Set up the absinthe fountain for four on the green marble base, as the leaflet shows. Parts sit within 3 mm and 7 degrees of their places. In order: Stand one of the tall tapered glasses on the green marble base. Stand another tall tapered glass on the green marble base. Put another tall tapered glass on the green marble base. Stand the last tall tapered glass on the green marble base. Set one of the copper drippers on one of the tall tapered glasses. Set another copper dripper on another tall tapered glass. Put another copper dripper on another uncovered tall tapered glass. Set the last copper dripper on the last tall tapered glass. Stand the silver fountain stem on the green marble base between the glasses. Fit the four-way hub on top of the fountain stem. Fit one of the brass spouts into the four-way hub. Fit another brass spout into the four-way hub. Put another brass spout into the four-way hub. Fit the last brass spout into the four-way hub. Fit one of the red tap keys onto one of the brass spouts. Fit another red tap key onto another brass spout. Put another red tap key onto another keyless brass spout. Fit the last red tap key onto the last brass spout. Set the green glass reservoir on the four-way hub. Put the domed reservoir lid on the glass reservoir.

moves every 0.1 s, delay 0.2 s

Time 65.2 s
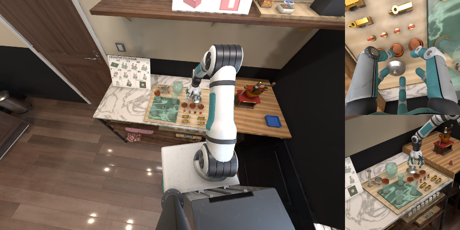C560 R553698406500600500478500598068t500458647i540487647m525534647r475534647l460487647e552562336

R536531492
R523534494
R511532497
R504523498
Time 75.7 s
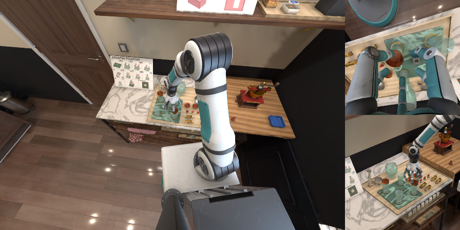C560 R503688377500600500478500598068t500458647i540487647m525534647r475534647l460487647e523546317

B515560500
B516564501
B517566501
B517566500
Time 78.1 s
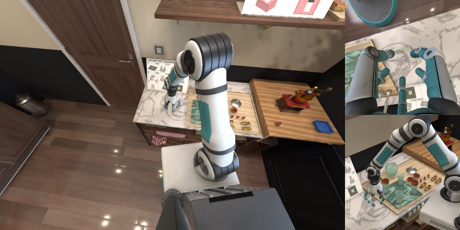C560 R505686377500600500478500598068t500458647i540487647m525534647r475534647l460487647e529545316

R554501505
R556503505500499500500
R556505505
R556505505500499499500
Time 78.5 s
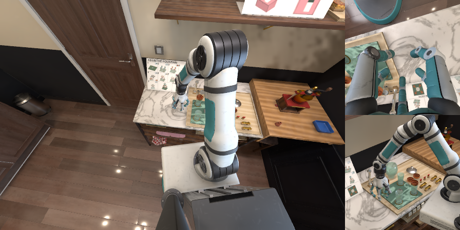C560 R525686379500600499477500597068t500458647i540487647m525534647r475534647l460487647e538544317

R556505505
R556505505501499500500
R556505505501498500500
R556505505
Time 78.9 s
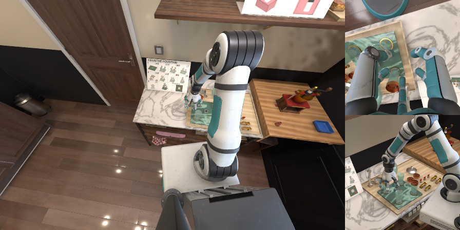C560 R549689381500600499476501597068t500458647i540487647m525534647r475534647l460487647e549546320

R556505505500499499500
R555505505500499499500
R555505505
R555505505500499499500
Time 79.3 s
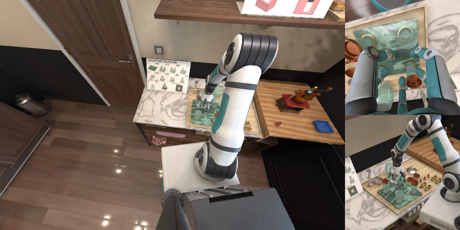C560 R573691384499600500474500596068t500458647i540487647m525534647r475534647l460487647e561550323

R555505505500498499500
R555505505
R555506505501499500500
R555506505
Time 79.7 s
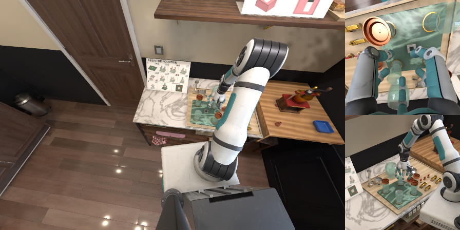C560 R597694386500600499472501596068t500458647i540487647m525534647r475534647l460487647e573556325

R555505505500499499500
R554506505500499499500
R553510505
R552515505500499500500
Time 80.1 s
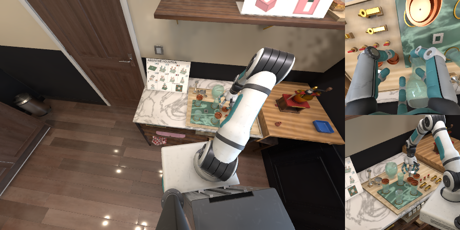C560 R621697389500600500470500595068t500458647i540487647m525534647r475534647l460487647e585565327

R547523504
R539531503501499499500
R525535502
R512534501
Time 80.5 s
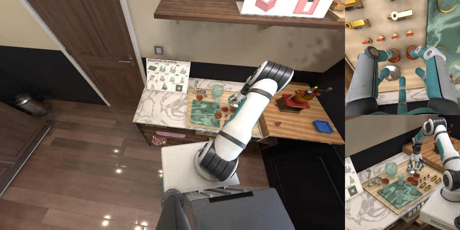C560 R642705391499600499469500595068t500458647i540487647m525534647r475534647l460487647e596580329

R503525500
R500515499
R499506499
hold
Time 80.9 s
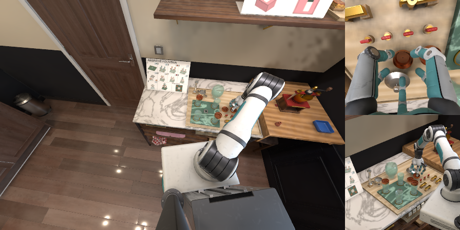C560 R648719391499600500468500595068t500458647i540487647m525534647r475534647l460487647e599590331

hold
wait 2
R498499499
R497498499
hold
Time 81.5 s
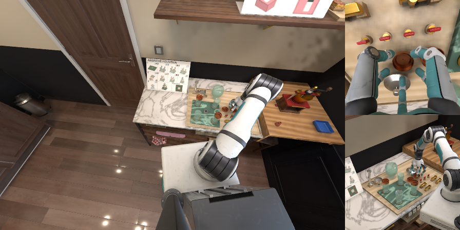C560 R648720392500600500469500595068t500458647i540487647m525534647r475534647l460487647e599591331

hold
hold
R499506499
R499513499t500502500i498501500m498498500r501499500l502500500
R499514498t500503499i496501499m497496499r502497499l504501499
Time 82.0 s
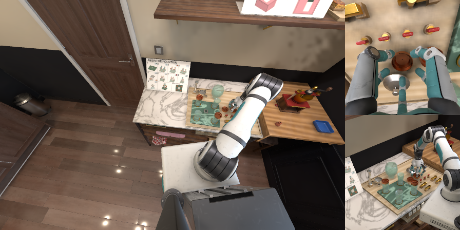C560 R647720392500600500469500595068t500458647i540487647m525534647r475534647l460487647e599591332

R499510498t500507498i491503497m494492497r506493497l509503497
R499505499t500501500i499500500m499499500r501500500l501500500
R499501499r500501501l499500501
Rt500498501
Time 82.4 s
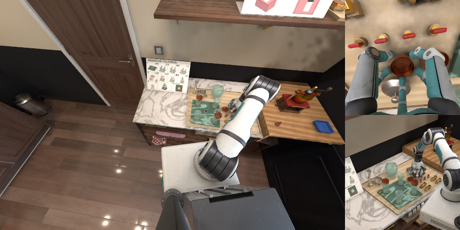C560 R647726391500600500469500595058t500462646i535489645m521529646r478530645l465489645e600595332

Rt500501501i500500501m500499501r500500501l500500501
Rt500505500i495502500m497496500r502496500l504501500
Rr503496500l505501500
Rt500506500i495502500m496495500r503495500l505502500
Rt500501499i499500499m499498499r501499499l501500499
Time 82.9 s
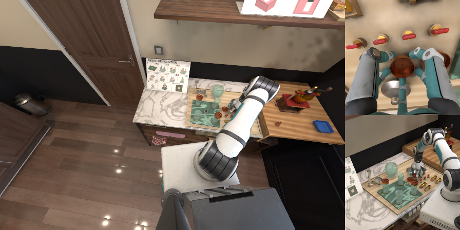C560 R647726391500600500469500595057t500464647i535489647m521529647r478530647l465489647e600595332

Rt500505498i493502497m495493497r504494497l507502497
Rt500509496i487504495m492488494r508489495l513504495
Rt500512495i484505494m490486493r510487494l516505494
Rr509488495
hold
Rt500511496
hold
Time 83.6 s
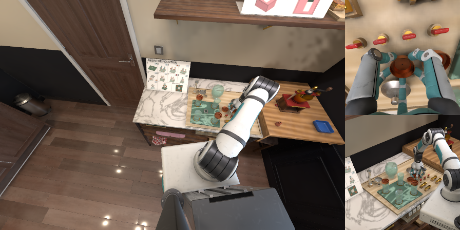C560 R647726391500600500469500595053t500465646i533489646m520528646r480528646l467489646e600595332

hold
R500491499
R498482499
R493471501
R485462502500501500500
R475459505500502500500
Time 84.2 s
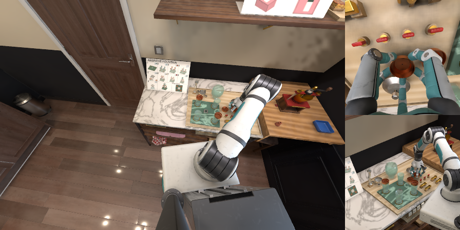C560 R646719392500600500469500595053t500465646i533489646m520528646r480528646l467489646e598589331

R465462507500503500500
R459467509499504500500
R456471510499504501500
R454475510500503501500
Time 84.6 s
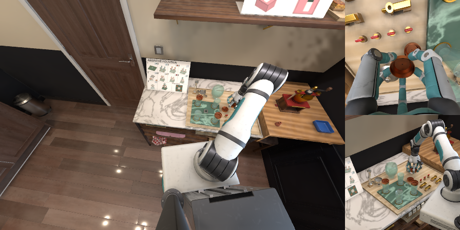C560 R633703395500600500473500596053t500465646i533489646m520528646r480528646l467489646e589574330

R454477509500503500500
R456480509500503500500
R461485508
R470495506500501501500
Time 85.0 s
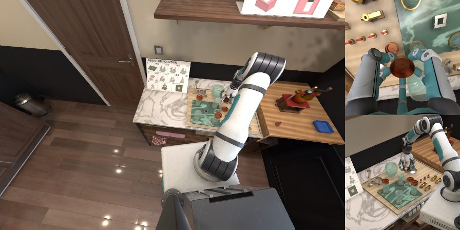C560 R614693400500600500477500597053t500465646i533489646m520528646r480528646l467489646e579565330

R480503504
R491508501
R498509500
R500506499
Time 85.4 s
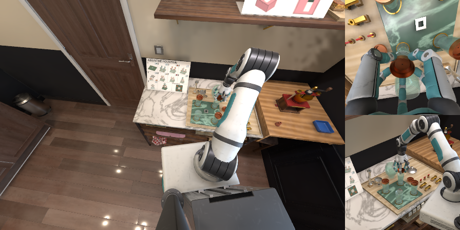C560 R604694402500600500478500598053t500465646i533489646m520528646r480528646l467489646e574564331

hold
hold
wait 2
R501499499
hold
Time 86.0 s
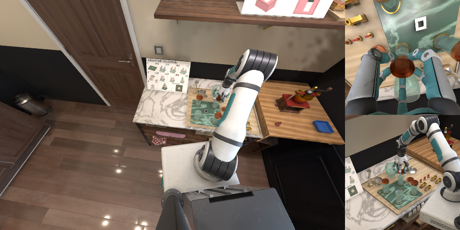C560 R604695402500600500478500598053t500465646i533489646m520528646r480528646l467489646e575565332

hold
hold
R500504499
R500509499
R500511499
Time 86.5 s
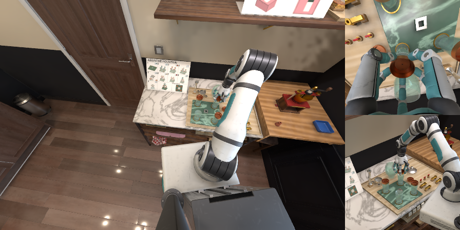C560 R604696402499600500478500598053t500465646i533489646m520528646r480528646l467489646e575565332

R500510499
R500505499
hold
hold
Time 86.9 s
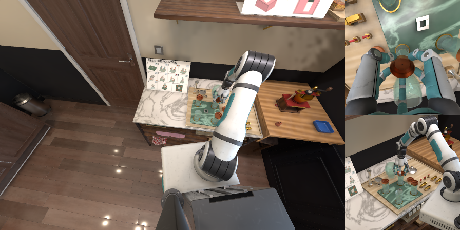C560 R604701402499600500478500598053t500465646i533489646m520528646r480528646l467489646e576568334

Rt500508497i488503496m494489496r507491496l511504496
Rt500503499i496501499m498496499r502497499l504501499
Rt500499500i501500500m500501500r500501500l499500500
Rm500501500
Rt500499500i501500500r499501500l499500500
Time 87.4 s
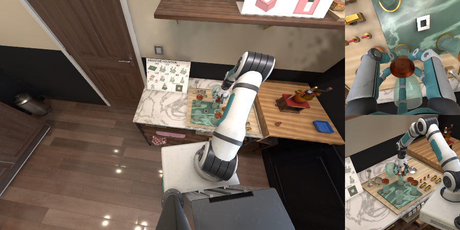C560 R605701402500600500478500598054t500465646i533489646m521528647r479529646l466489646e576568334

Rm500501500l499500500
Rt500497500i503499500m502502500r498502500l497499500
Rt500495500i505498500m504505500r497504500l495498500
hold
Rm502503500
hold
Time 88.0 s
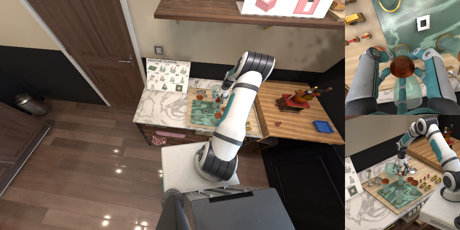C560 R605701402500600500478500598063t500460646i537488647m523532647r477532646l462488646e576568334

hold
R500493499
R501485499
R504479498500501500500
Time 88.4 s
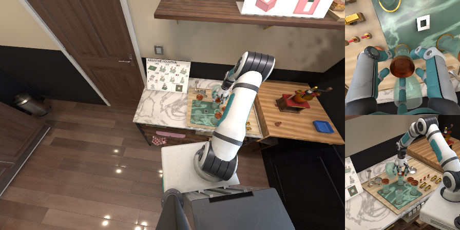C560 R605700402499600500478500598068t500458646i540487647m525534647r475534646l460487647e575567333

R510477495
R524481490500502500500
R536487487
R538497486500502500500
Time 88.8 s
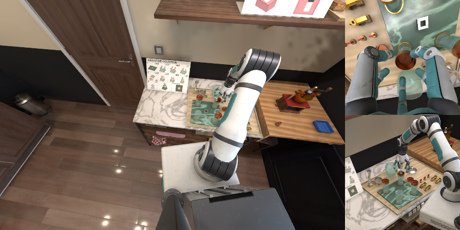C560 R610691400500600500480500598068t500458646i540487647m525534647r475534646l460487647e577563330

R534506488500503500500
R527520490500503499500
R520532492500503499500
R512541495500503500500
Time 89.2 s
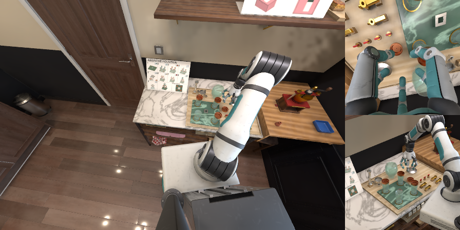C560 R625694396500600500484500599068t500458646i540487647m525534647r475534646l460487647e584566328

R506544497500503500500
R502540498500502499500
R500532499501501499500
R499522498
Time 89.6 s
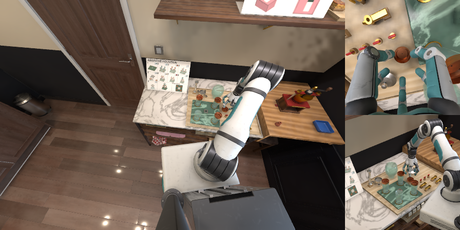C560 R628713394500600499488501599068t500458646i540487647m525534647r475534646l460487647e589579333

R500512498
R500504499
hold
hold
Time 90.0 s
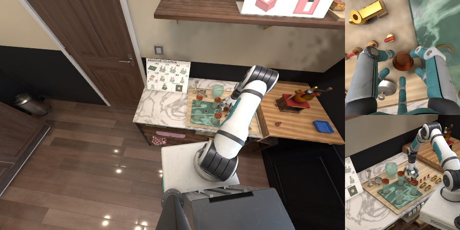C560 R629719394500600500488500599068t500458646i540487647m525534647r475534646l460487647e591583334

hold
R499499499
R498499499
hold
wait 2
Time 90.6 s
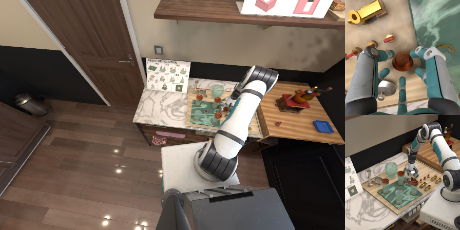C560 R628720394500600500488500599068t500458646i540487647m525534647r475534646l460487647e590583335

R499506500
R499513500t500501500i498501500m498498500r501499500l501501500
R499514499m498497500r501498500l502501500
R500510499t500505499i492503498m495493498r504494498l507503498
R500505499t500502500i499500500m499499500r501498500l502501500
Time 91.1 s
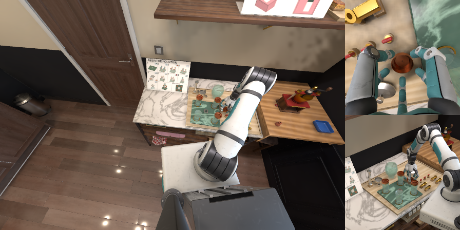C560 R628723394500600500488500599066t500459646i539487647m524533647r476534646l460487647e591586336

R500501499t500503499i495501499m497496498r503496499l504501499
Rt500499501i502499501m502502501r499501501l499499501
Rt500500501i500500501m500499501r500500501l500500501
Rt500503501i497501501m498498501r501498501l503501501
Rt500505500m497496500r502497500
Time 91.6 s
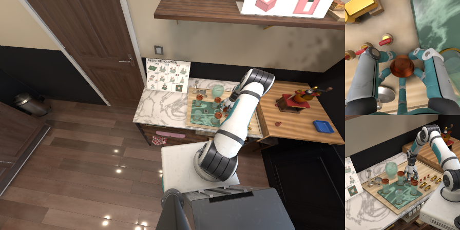C560 R628726394500600500488500599060t500461647i535488646m522530646r478530646l463488646e591588336

Rt500506500i495502500m496495500r503496500l505502500
Rt500501499i498501499m499498499r501499499l502501499
Rt500505498i493503497m495494497r504494498l508502497
R499499499t500509496i487504494m492489494r508489495l513504494
Rt500512496i484505494m490486493r510486494l517505494
hold
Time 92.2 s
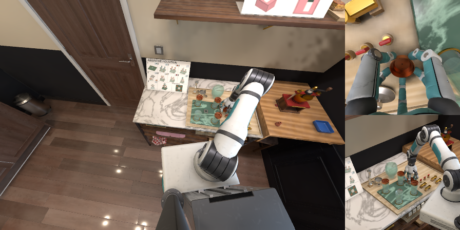C560 R628726394500600500488500599053t500465646i532489646m520527646r479528646l466489646e591588336

Ri485505494
Rl515506494
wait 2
R499491499
R499481499
R500466499
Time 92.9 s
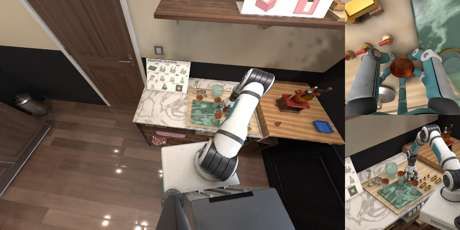C560 R628725394500600500488500599053t500465646i532489646m520527646r480528646l466489646e591587336

R499455498
R495447498
R489447496
R478452492
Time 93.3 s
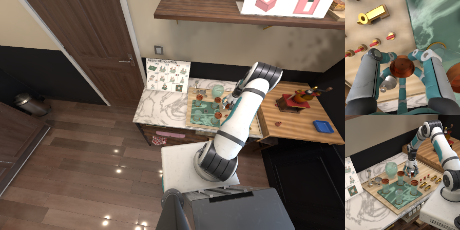C560 R627707394500600501488499599053t500465646i532489646m520527646r480528646l466489646e588574331

R467460488
R458471485
R452482482
R448491481
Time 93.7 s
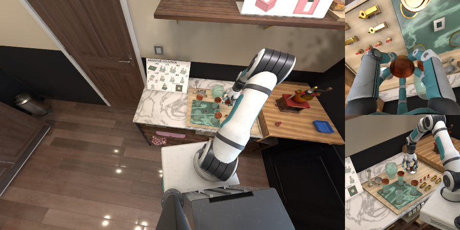C560 R615690390500600501488499599053t500465646i532489646m520527646r480528646l466489646e578558324

R447496482
R448499482
R448500481
R448500480
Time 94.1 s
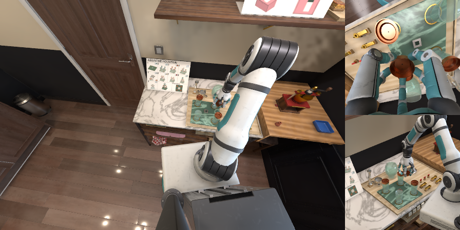C560 R592688382501600501488499599053t500465646i532489646m520527646r480528646l466489646e567549319

R448501481
R450503482
R454505483
R465509486
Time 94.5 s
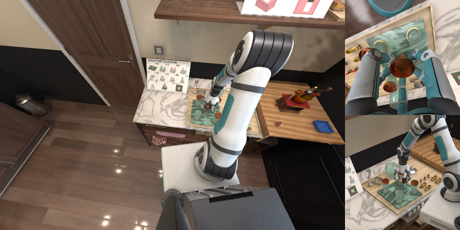C560 R569689375501600501488500599053t500465646i532489646m520527646r480528646l466489646e557544316

R477512491
R489513495
R497511498
R500507499
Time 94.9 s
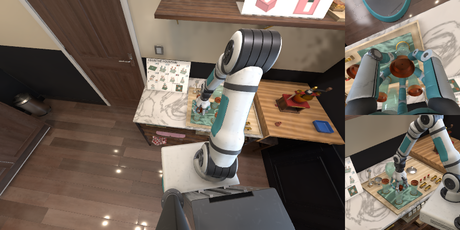C560 R558694371500600500488500599053t500465646i532489646m520527646r480528646l466489646e552544318

hold
R501499499
hold
hold
hold
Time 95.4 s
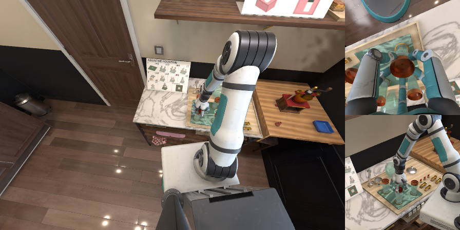C560 R558696371500600500488500599053t500465646i532489646m520527646r480528646l466489646e552545319

R502499499m490488494r508486494
hold
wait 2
R501505500
R501510500
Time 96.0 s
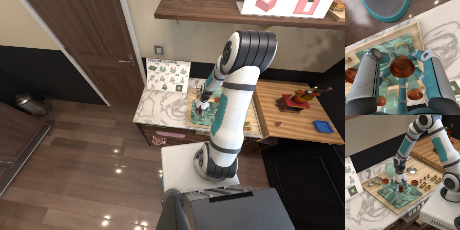C560 R558696371500600500488500599053t500465646i532490646m520527646r479528646l466489646e553545319

R501511499
R501509499
R501506499
hold
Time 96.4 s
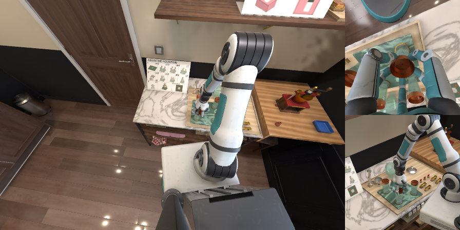C560 R558700371500600500488500599053t500465646i532490646m520528646r479528646l466489646e553548322

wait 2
Rt500505498i493502497m495493497r505493497l508503497
Rt500499500i499500500m500499500r500499500l501500500
Ri501500500m500501500r500501500l499500500
Rm500501500r500501500
Rt500499500i501500500m500501500r500501500l499500500
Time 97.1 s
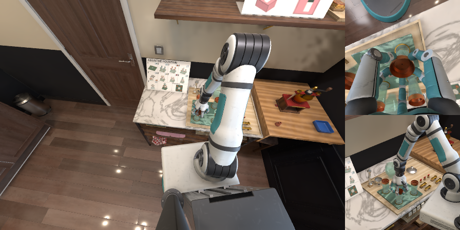C560 R559701371500600500488500599057t500464647i534489646m521529647r478530647l464488647e553548323

Rm501501500r499501500
Rt500495500i505498500m503504500r497504500l496499500
Rt500495500i506498500m504505500r496504500l495498500
Rr498503500l496499500
Rm502502500
hold
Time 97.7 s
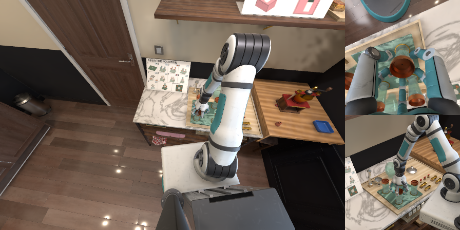C560 R559701371500600500488500599067t500459647i539487647m524533647r475533647l460487647e553548323

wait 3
R500491499
R501483500t500502500i498500500m499498500r501498500l502501500
R501478506t500505500i495502500m497496500r503496500l506502500
R501478516t500509500i492503500m495493500r505493500l509503500
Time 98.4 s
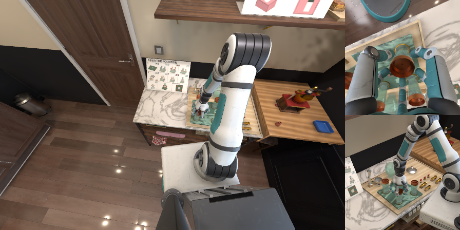C560 R558698371500600500488500599067t500458647i540487647m525534647r476534647l460487647e553546320

R502480531t500505500i495502500m497496500r503496500l505502500
R502482544t500505500i495501500m497496500r503496500l506502500
R502484551t500501500i499500500m499499500r501499500l502500500
R503487553t500504499i494502498m496495498r504495498l506502498
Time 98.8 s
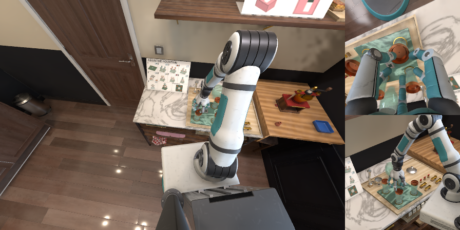C560 R559689381500600500488500599054t500465647i534489647m521528647r479528647l467489647e552547321

R503488553t500501500i499501500m499499500r501499500l502500500
R503488552i499501500m499499500r501499500l502501500
R502488552t500504498i495502498m497495498r503495498l506502498
R502489552t500501500i500500501m500499500r500499500l500500501
